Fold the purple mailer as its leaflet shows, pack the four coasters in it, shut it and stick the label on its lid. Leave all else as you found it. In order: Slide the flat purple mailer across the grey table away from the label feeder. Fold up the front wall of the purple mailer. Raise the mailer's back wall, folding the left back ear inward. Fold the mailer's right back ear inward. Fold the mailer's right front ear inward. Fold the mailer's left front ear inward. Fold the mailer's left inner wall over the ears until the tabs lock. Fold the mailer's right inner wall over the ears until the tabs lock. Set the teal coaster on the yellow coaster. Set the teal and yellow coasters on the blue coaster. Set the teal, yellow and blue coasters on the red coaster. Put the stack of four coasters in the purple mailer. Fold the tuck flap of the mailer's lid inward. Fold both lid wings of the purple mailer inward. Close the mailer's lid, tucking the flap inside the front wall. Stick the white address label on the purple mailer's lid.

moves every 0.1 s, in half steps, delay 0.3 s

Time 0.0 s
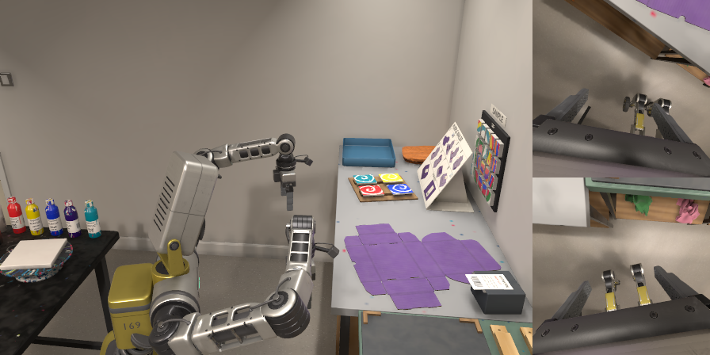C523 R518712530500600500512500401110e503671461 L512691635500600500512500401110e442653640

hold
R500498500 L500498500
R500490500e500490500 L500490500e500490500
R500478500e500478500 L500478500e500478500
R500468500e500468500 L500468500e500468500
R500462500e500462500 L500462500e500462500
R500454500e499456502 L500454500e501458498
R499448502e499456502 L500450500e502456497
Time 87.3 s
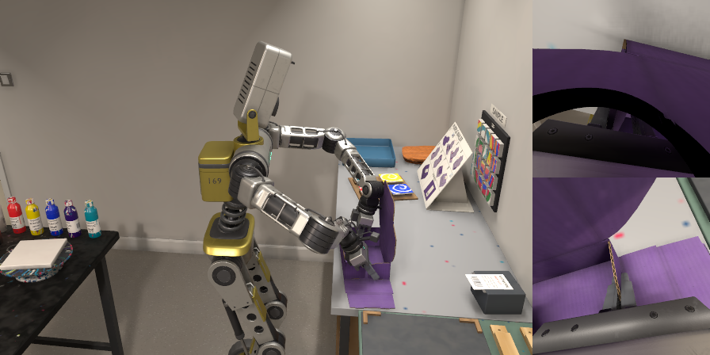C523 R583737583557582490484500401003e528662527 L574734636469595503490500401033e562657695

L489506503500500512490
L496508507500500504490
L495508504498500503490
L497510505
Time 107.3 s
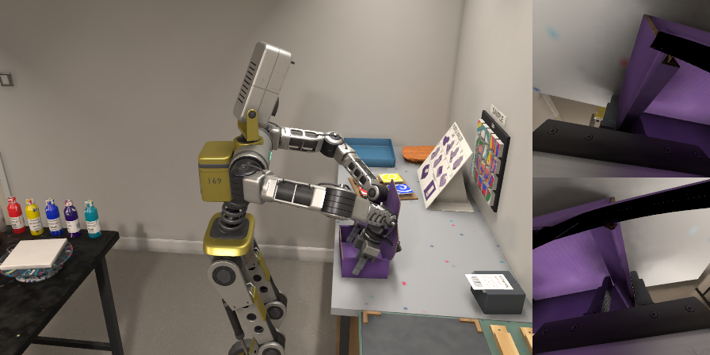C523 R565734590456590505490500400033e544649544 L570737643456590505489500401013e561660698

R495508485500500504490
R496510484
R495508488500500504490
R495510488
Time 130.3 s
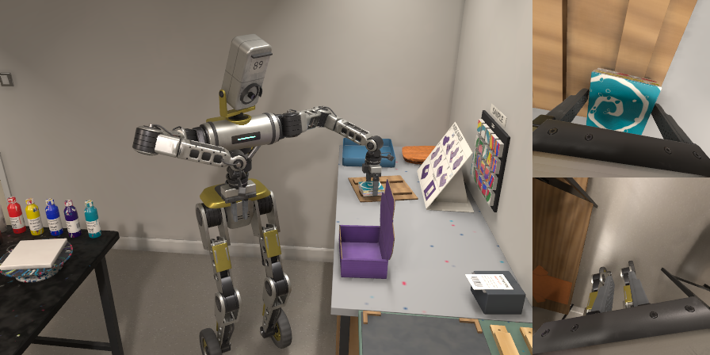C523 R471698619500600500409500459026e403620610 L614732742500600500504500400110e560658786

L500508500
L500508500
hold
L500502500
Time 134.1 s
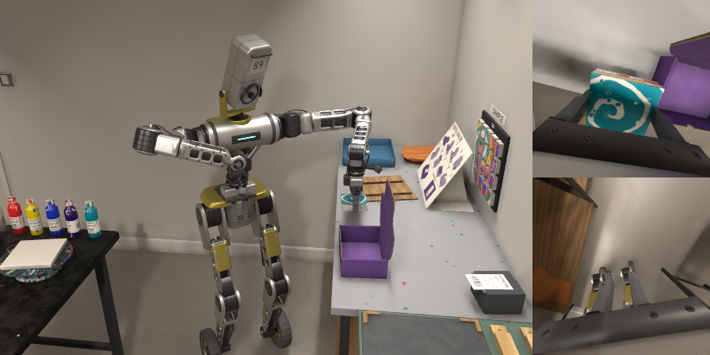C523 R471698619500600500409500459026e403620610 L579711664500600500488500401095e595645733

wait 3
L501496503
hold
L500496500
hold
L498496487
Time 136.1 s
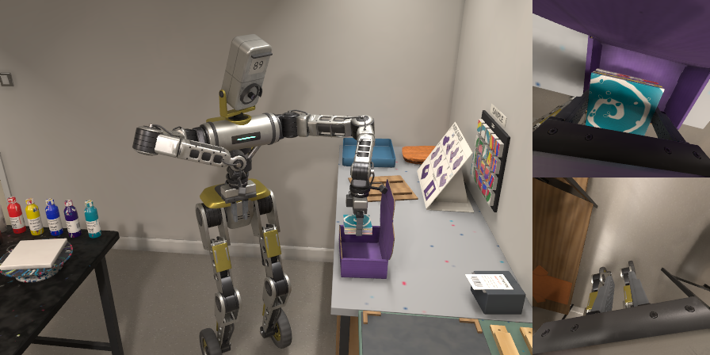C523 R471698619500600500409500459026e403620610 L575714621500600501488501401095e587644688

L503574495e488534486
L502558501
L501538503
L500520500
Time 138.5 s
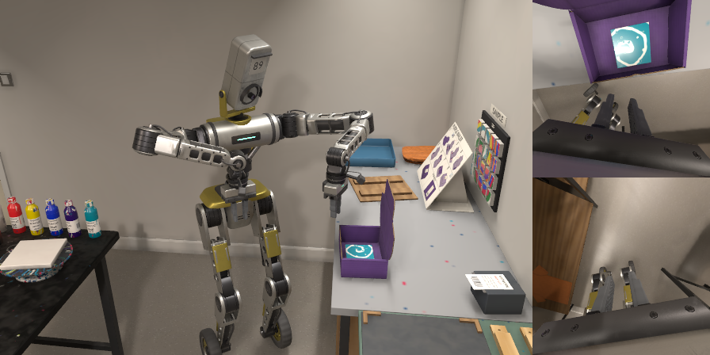C523 R471698619500600500409500459026e403620610 L549700632501600499445500417026e588636692

L455498533502512501500
L485500510
hold
L500502500
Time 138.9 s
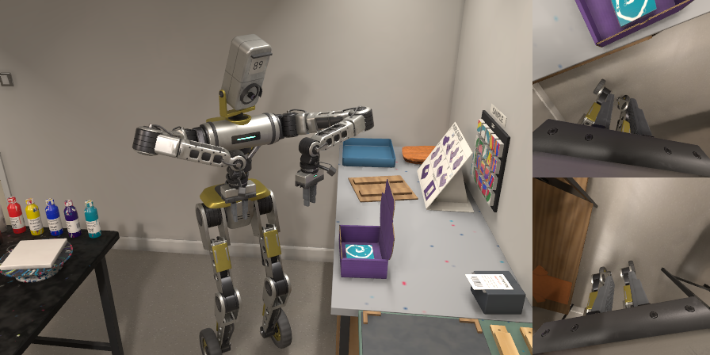C523 R471698619500600500409500459026e403620610 L532698645501600500431500427026e587633691

B500500498
B500500489
B500500474
L498500499 B500500458
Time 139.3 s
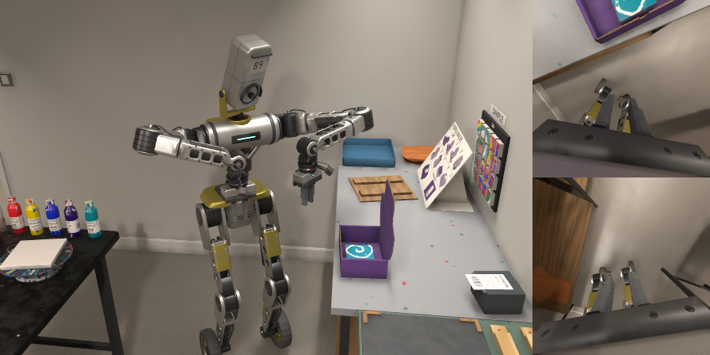C523 R471698619500600500409500459026e403620610 L532698645500600500431500428026e587633690

B500500445
R497500501 L498500499 B500500437
R497500501 B500500435
B500500439
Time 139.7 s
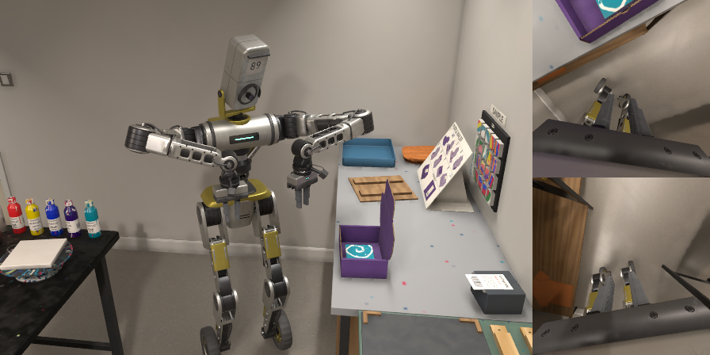C523 R460698619500600500405500470026e391620618 L523698638500600500423500436026e584634676

B500500448
B500500461
B500500477
R503500499 B502500492
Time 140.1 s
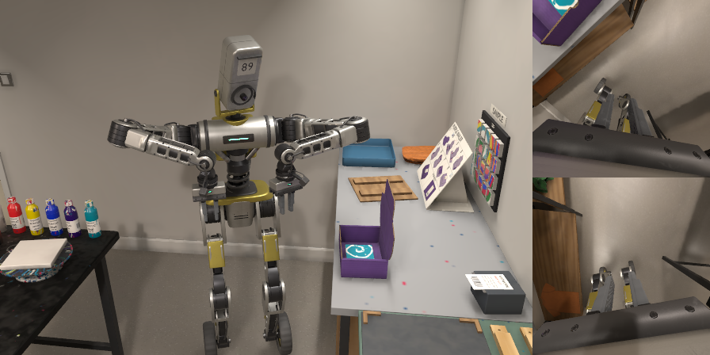C523 R442698622501600500401501488026e375620634 L509698629500600500413500451026e575634655

L502500501 B509500500
L503500499 B520500502
B532500501
B542500500
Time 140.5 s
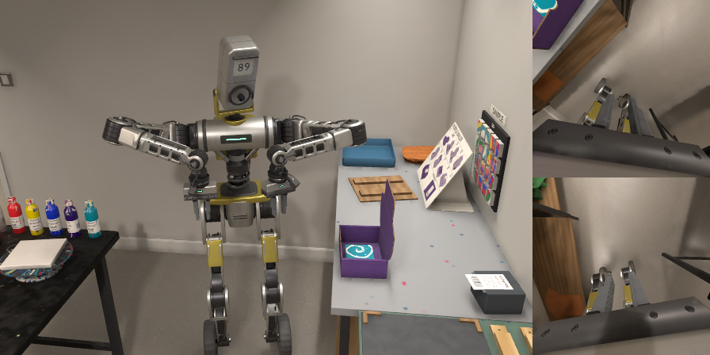C523 R439698621500600500400500492026e372620636 L505698626500600500411500455026e573634649

B551500500
B558500500
B562500500
B563500500
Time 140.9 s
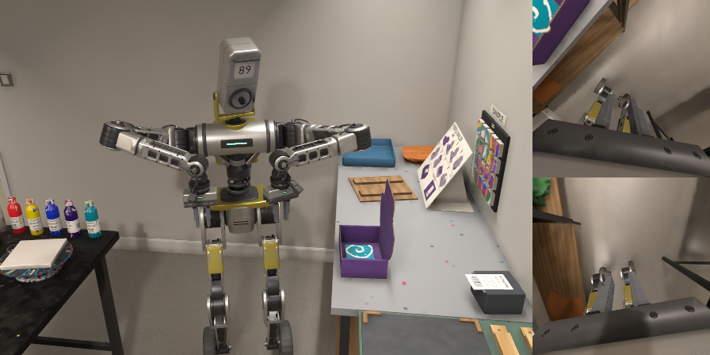C523 R441698604500600500400500492026e374620618 L507698608500600500411500455026e574634632

B563500500
B561500500
B556500500
B549500500
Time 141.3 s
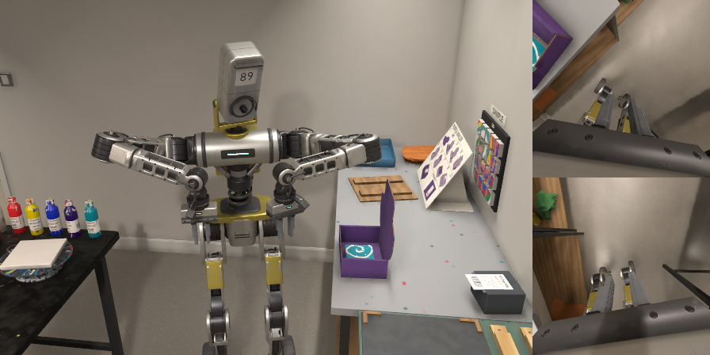C523 R443698576500600500400500492026e376620591 L509698580500600500411500455026e577634604

B540500500
B529500501
B518500501
B507500500
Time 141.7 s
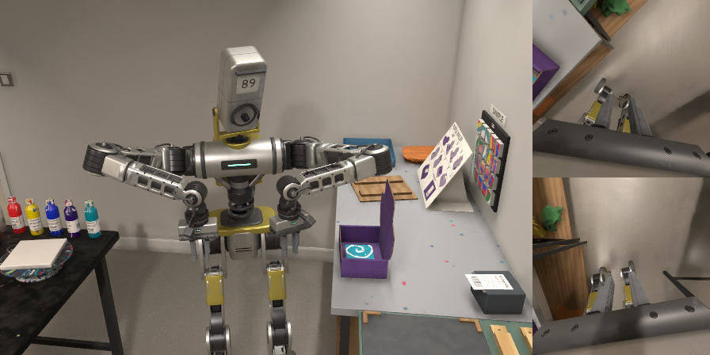C523 R445698553500600500400500492026e377620568 L511698558500600500411500455026e578634582

B501500503
B499500510
B500500518
B500500526
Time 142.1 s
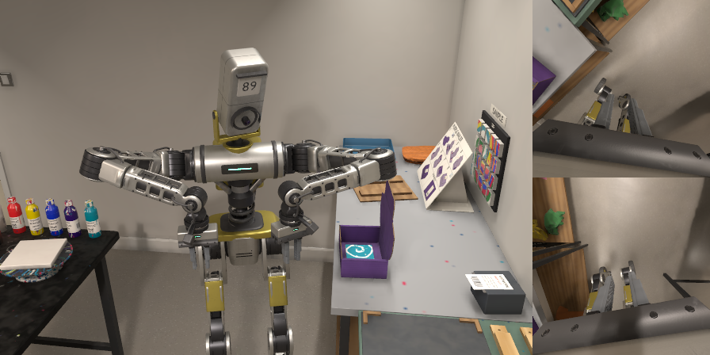C523 R445698549500600500400500492026e378620563 L512698553500600500411500455026e579634578

R503500499 B500500533
L502500501 B501500539
B501500546
B500500552
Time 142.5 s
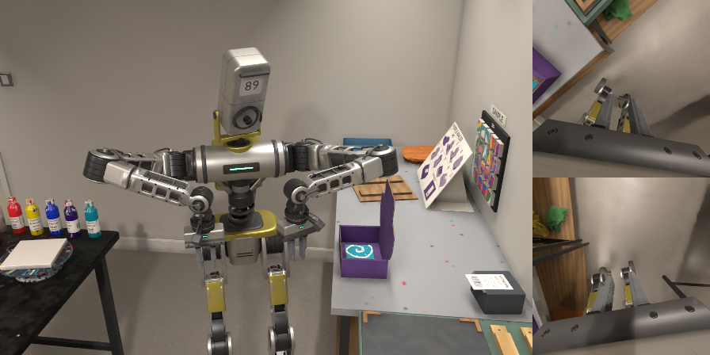C523 R452698547500600500401500484026e384620557 L518698557500600500415500448026e583634586

B500500558
B500500563
B500500567
B500500571
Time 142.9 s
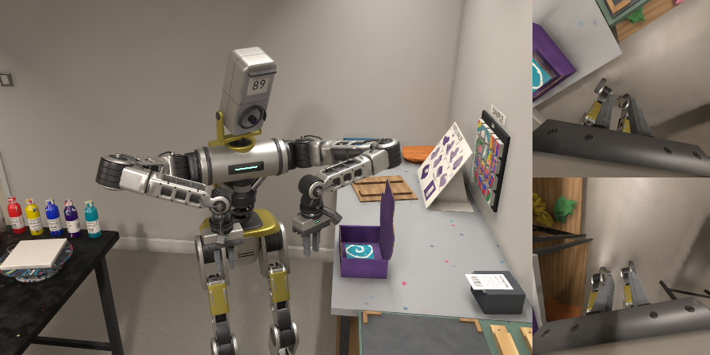C523 R467698545500600500405500469026e398620544 L530698565500600500424500435026e590634604

B500500575
B500500578
B500500580
R502500501 L501500503 B500500581
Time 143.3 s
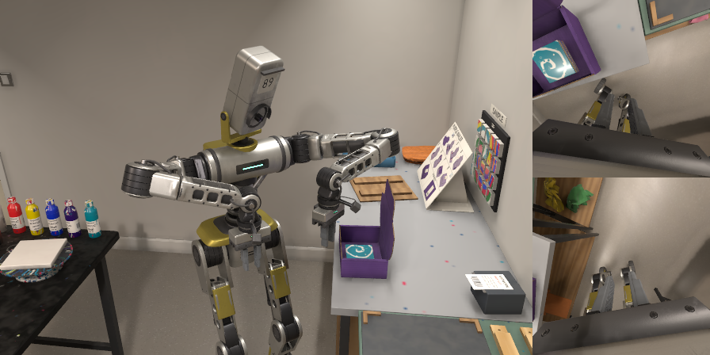C523 R487698546500600500414500449026e421620530 L545698580500600500440500420026e595634631

B500500582
R500500500 L500500500 B500500582
B500500581
B500500580
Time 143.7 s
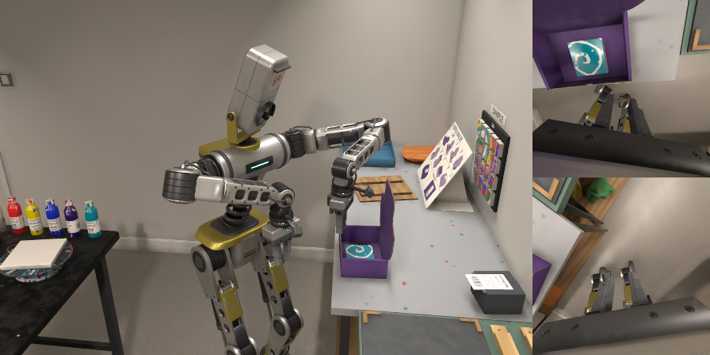C523 R510698553500600500429500429026e449620521 L557698600500600500461500408026e593634662

B500500579
B500500576
B500500572
B500500569
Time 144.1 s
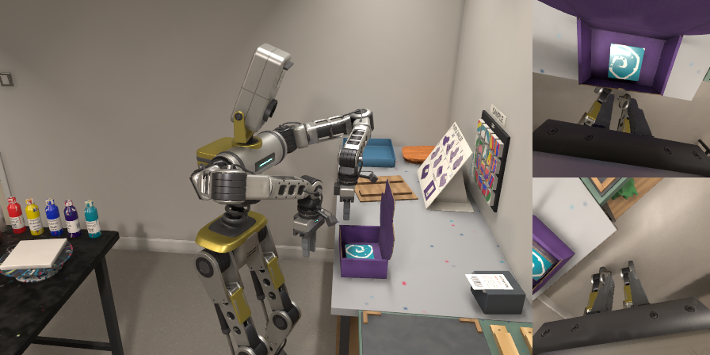C523 R530698565500600500449500414026e479620519 L564698622500600500485500401026e583634691

B500500565
B500500559
B500500553
B500500548
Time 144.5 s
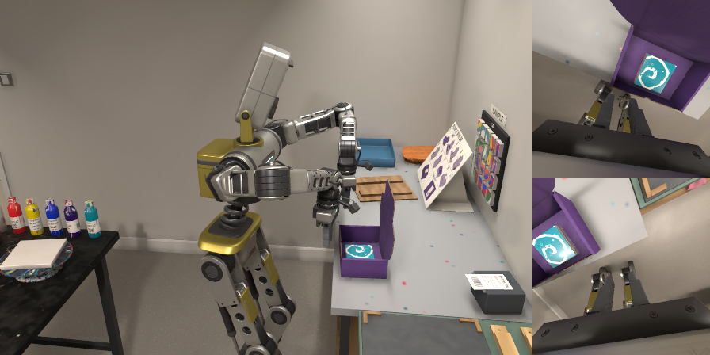C523 R544698580500600500469500405026e504620523 L565698643500600500507500400026e569634714

B500500542
B500500535
L501500498 B500500528
R499500497 B500500521
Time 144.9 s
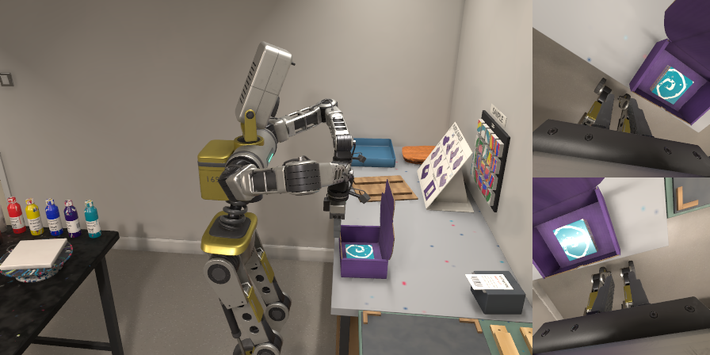C523 R552698591500600500483500401026e521620530 L563698657500600500522500402026e557634728

B500500513
L499500497 B500500506
hold
hold
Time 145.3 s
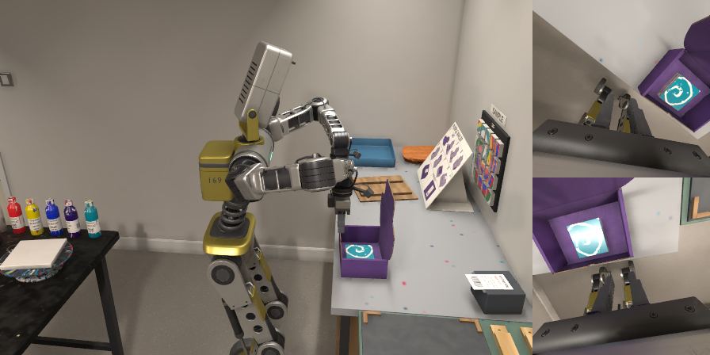C523 R555698596500600500490500401026e528620533 L562698663500600500528500404026e550634733

hold
hold
R551484500500500500474 L544498501489518498474
R600468499500502500500 L587494498478534498500
R607456503 L605494500473540498500
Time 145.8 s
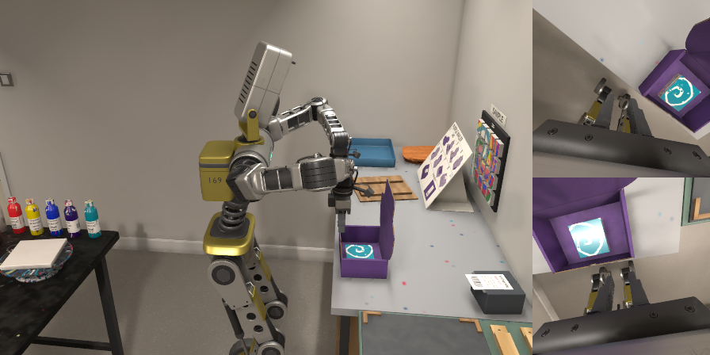C523 R555698597500600500490500400026e528620533 L562698663500600500529500404026e550634733

R591444503e523484539 L598494500473540498500
R572424504 L582492500476534497500
R557408506498502499500 L564494498483526497500
R549406508 L534498497490514497500
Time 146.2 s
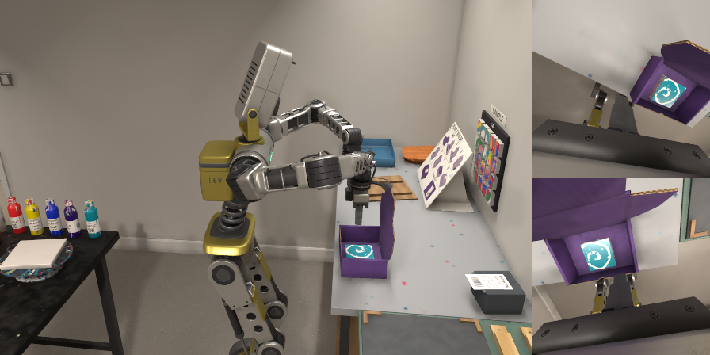C523 R574691597499600500489500401000e534619540 L580697662499599485505485401000e549639736

R547414507 L510500499
R550448502
R550484497e517500534
R535502495e513502522
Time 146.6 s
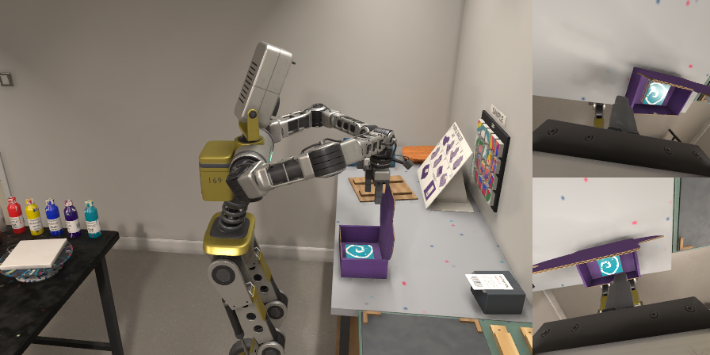C523 R587671598500600500488500401000e536614548 L591696662497596474489474404000e550641735

R518502497
hold
hold
hold
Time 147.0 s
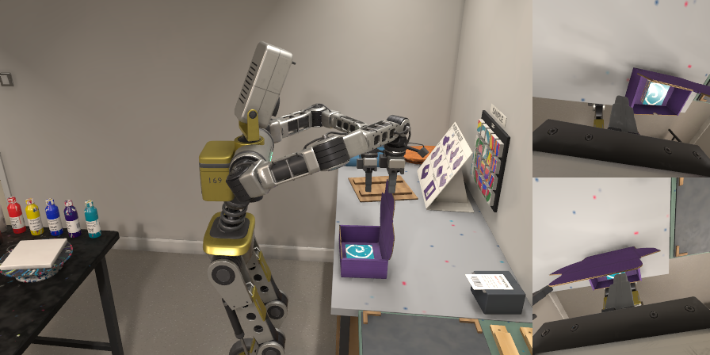C523 R595667598499600500488500401000e539614553 L591696662498597474489474404000e550641735

hold
hold
R501498498
hold
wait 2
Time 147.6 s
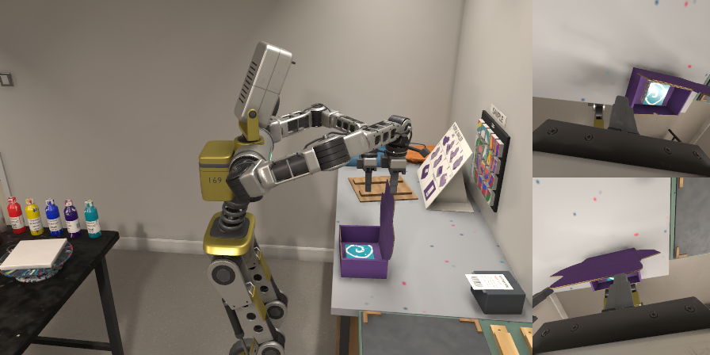C523 R596667598500600500488500401000e539614553 L591696662498597474489474404000e550641735

R500512500
R499522502
R492522502502500501500
R480516502
R470512503
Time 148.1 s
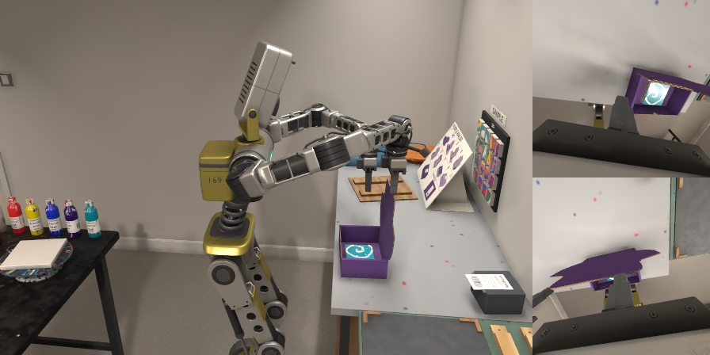C523 R596668598500600500488500401000e540615553 L591696662498597474489474404000e550641735

R466514503
R460522504
R457530505e484496479
R460542504499500502500
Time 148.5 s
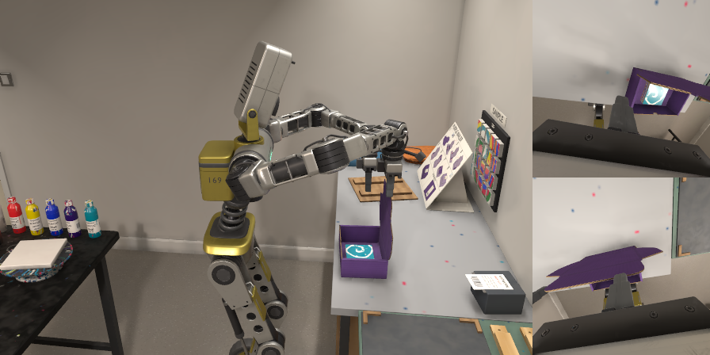C523 R591670598501600501488501401000e537615549 L591696662498597474489474404000e550641735

R466554503
R473568502
R483570501
R488552500
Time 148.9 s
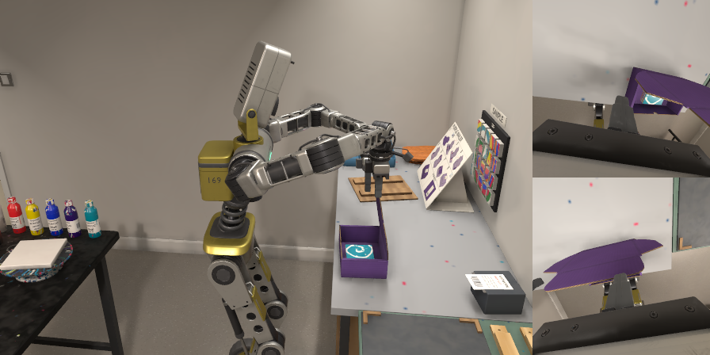C523 R582672600502600500488501401000e534613545 L590696662498597474489474404000e550641735

R493544500 L500498500500502500500
R500540500
R505536499
R508532498 L500500500
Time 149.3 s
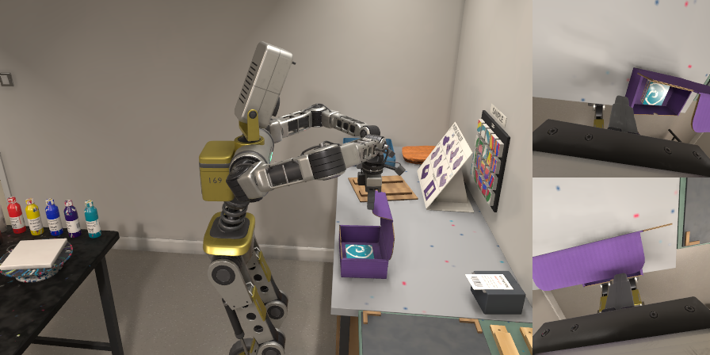C523 R578684600500600500488500401000e535618543 L591696662498597474489474404000e550641735

R508522498
R504480498e495486501
R500434496e484468500
R509414477e479468492
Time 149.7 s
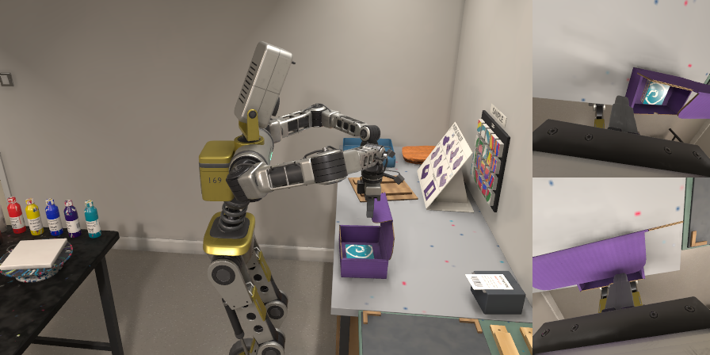C523 R579690600500600500488500401000e537621543 L591696662497597474489474404000e550641735

R519424456502500501500e477480484
R524458440510500499500
R523490430520500498500 L503500499
R523512418524500498500 L513500494e505492491
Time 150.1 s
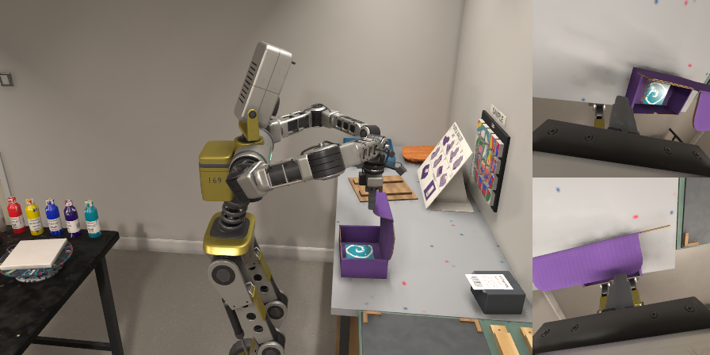C523 R581677596500600500488501401000e532615542 L591696662497597474489474404000e550641735

R522524413525500496500 L523500488
R520532419523500497500 L529500487
R519540430517500499500 L529500487
R519558444508500498500e486530480 L528500489502502501500
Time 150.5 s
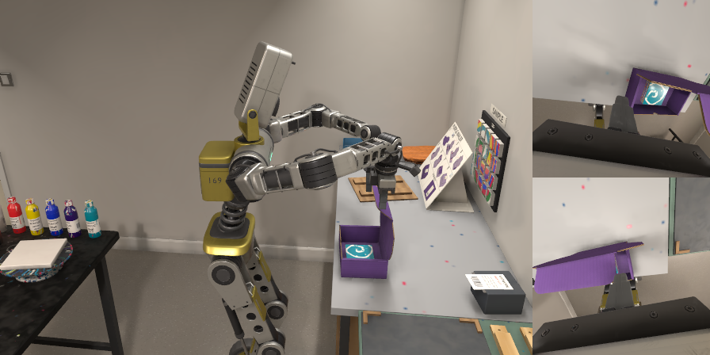C523 R586675580501599516488516402000e525623529 L593696662497597474489474404000e552640733

R518574457 L528500489
R511572481 L525500489
R505556503 L518502492
R499530509
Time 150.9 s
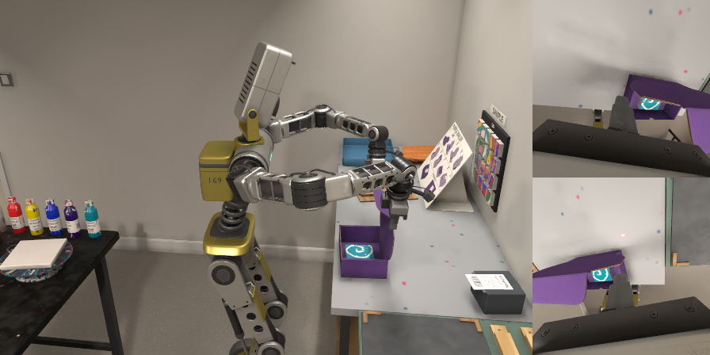C523 R590686566503596526489526404000e522631524 L599696659496597475488475404000e555641727

hold
R500500500
hold
R501500503 L501500498
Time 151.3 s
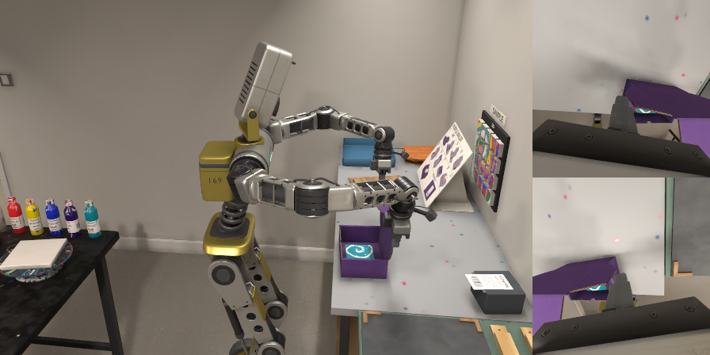C523 R591696565503597526489526404000e523634524 L602696657496597475488475404000e556641725

R501500510 L501500491
R502500515 L499500483
R502500520 L497500482
R499500521 L494500483
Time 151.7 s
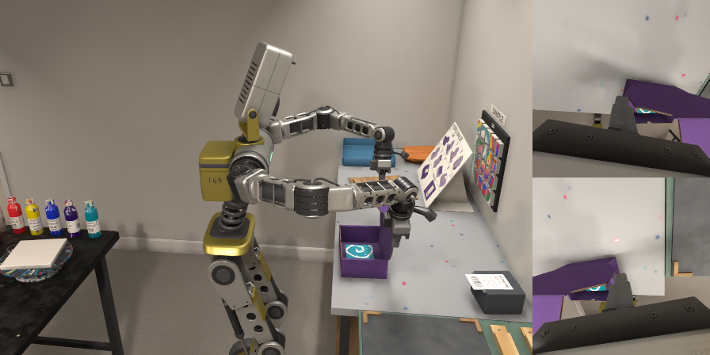C523 R591696566503597526489526404000e523634524 L602696657496597475488475404000e556641724

R494500518 L489500484
R486500520 L482500483
R481500524 L475500480
R476502528e491492495 L469500477
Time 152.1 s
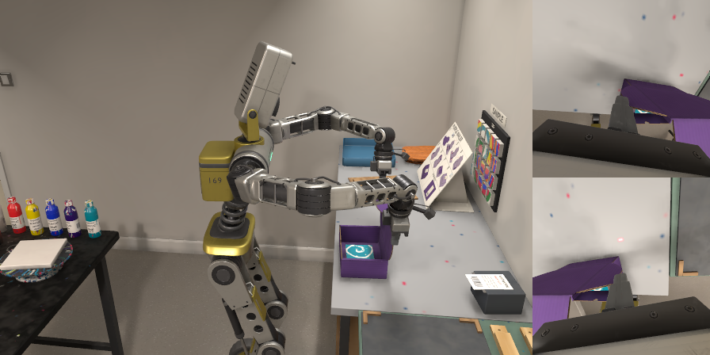C523 R591696569503597525488525404000e524633525 L602696654497597476488475404000e557641723

R475502530 L468500476
R478504529 L470502475
R480506525 L473506479
R479506527504500500500 L474506477496500500500
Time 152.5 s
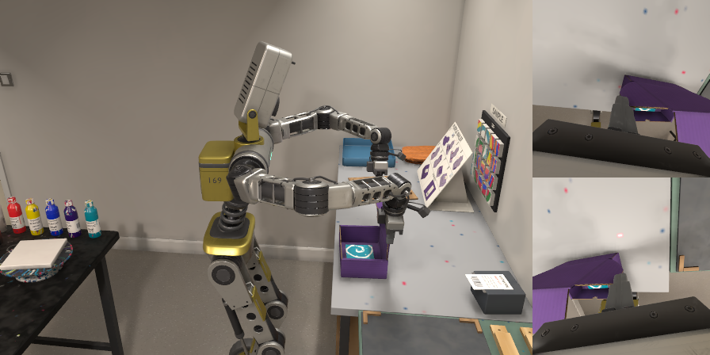C523 R586695572503597524489525404000e522632523 L597695653497597476488476404000e556640724

R482504534510500499500 L475504471490500501500e499498502
R486502538513500498500 L477504465486500503500
R494502541514500499500 L483504462485500502500
R502504540517500499500 L490504462485500502500
